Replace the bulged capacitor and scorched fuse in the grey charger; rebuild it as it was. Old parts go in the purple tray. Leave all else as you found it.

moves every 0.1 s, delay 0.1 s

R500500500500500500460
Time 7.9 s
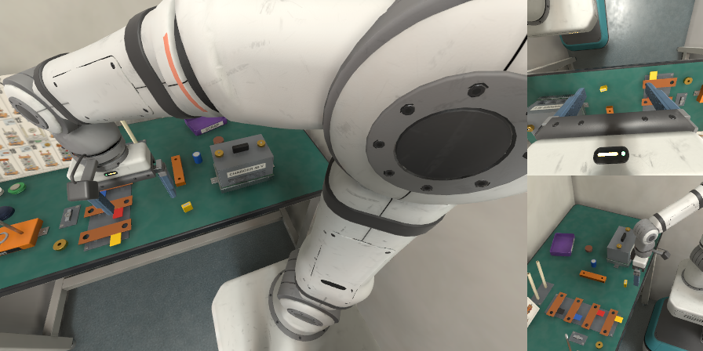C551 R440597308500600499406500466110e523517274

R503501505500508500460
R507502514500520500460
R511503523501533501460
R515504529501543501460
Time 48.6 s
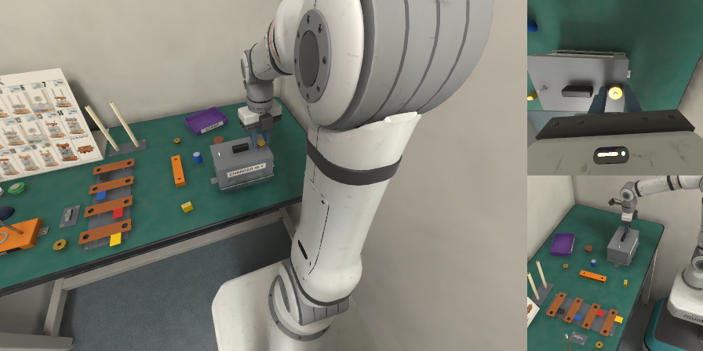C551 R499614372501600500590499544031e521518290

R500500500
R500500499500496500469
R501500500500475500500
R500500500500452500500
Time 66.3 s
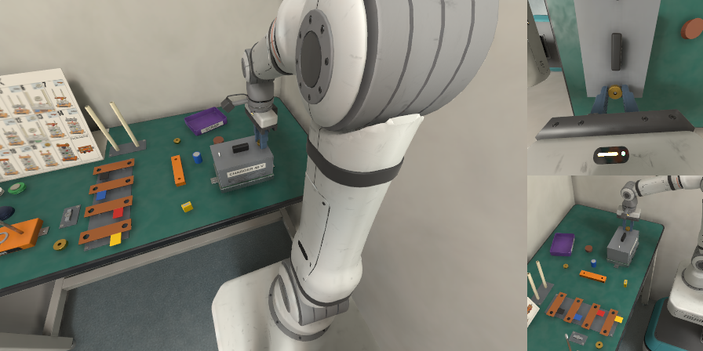C551 R499614372500600500447500585025e521518289

R500499502500443499500
R500499502500444499500
R500499502500444499500
R499499502500443499500
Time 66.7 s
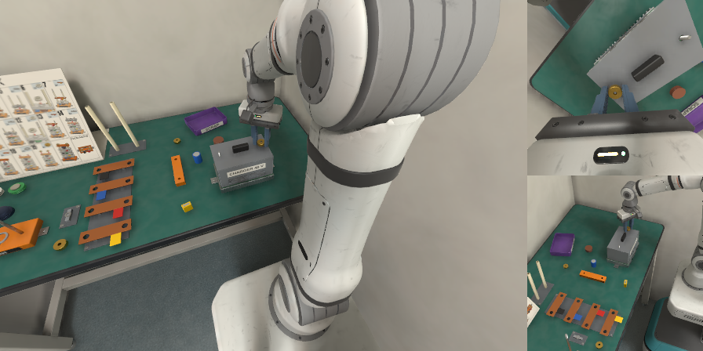C551 R499614372500600500402500518025e521518289

R499499502500443499500
R499499502500443500500
R499498502501443500500
R499498502501443500500
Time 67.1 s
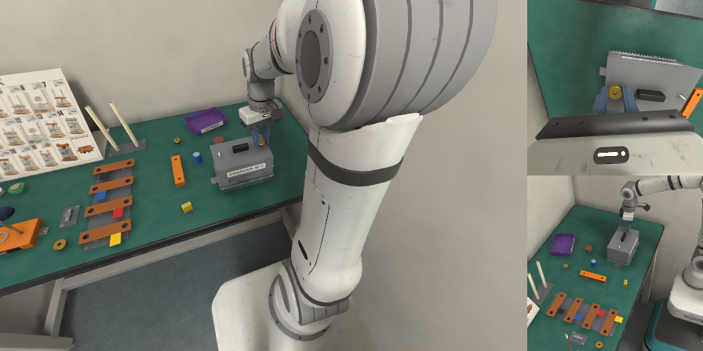C551 R500614372500600499421499439025e521518290

R499498501501443500500
R498498501501443500500
R498498501500443500500
R498498501500443500500
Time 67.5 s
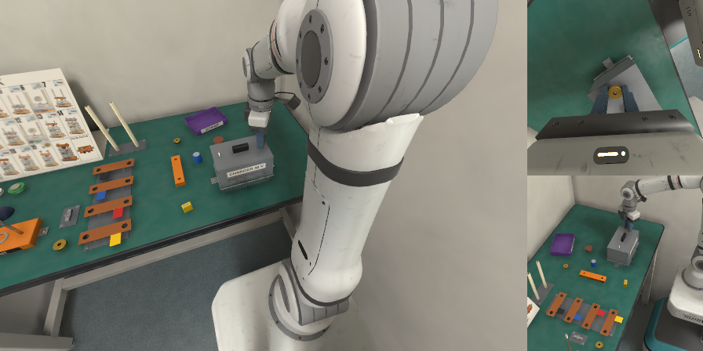C551 R500614372500600499493499400025e521518289

R499499501500443500500
R499499500500447500500
R499499500501467500500
R499499500501488500500
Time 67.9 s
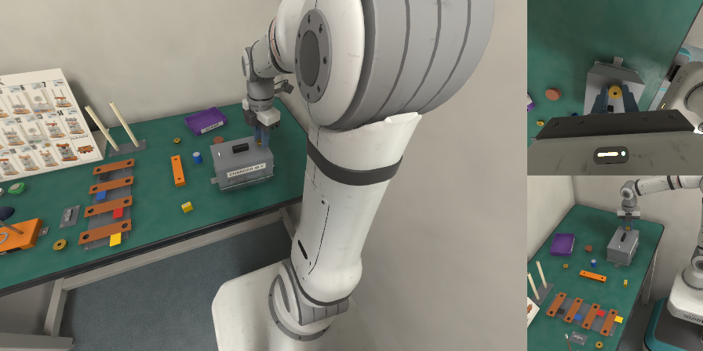C551 R500613372500600499568499427025e521518290

hold
hold
R499491500
R498482501500500501500
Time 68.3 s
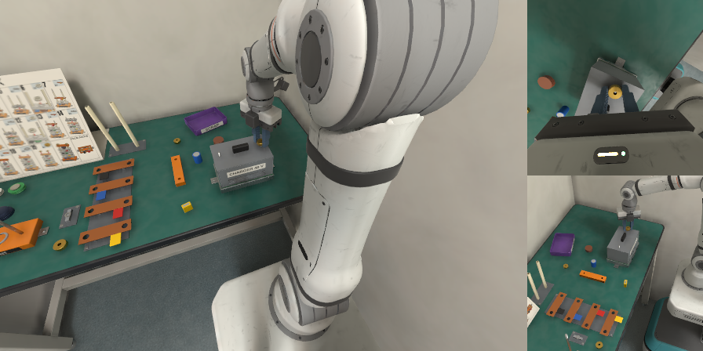C551 R500613372501600500576500435025e521518289

R490473503500499501500
R479471507500498500500
R465487512499496500500
R455506517499495500500
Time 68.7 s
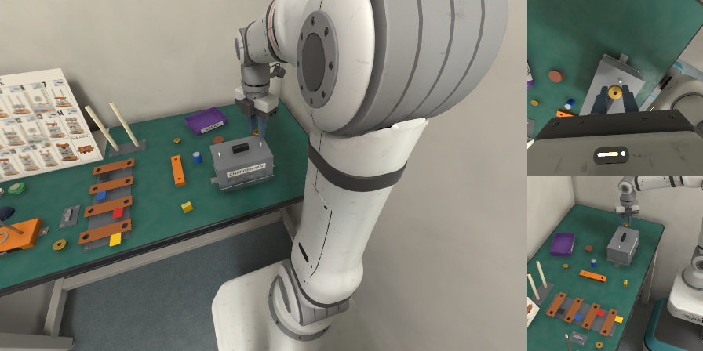C551 R495603373500600500577500437025e520518288

R451518519500494500500
R451520518501494500500
R451520517501494501500
R451522518500494501500
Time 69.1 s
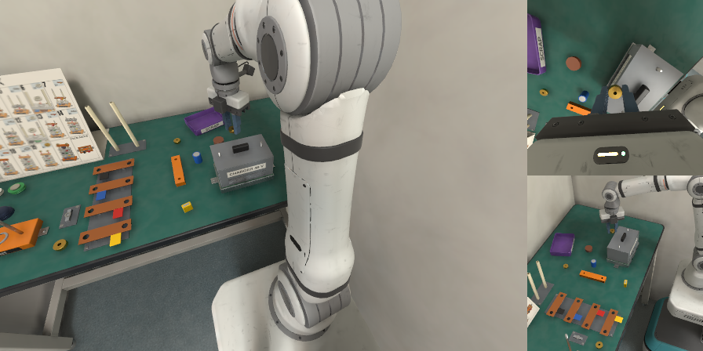C551 R475608381501600500582499443025e512522301

R453524517500494501500
R453525517500494501500
R454526517500494501500
R455528517500494500500
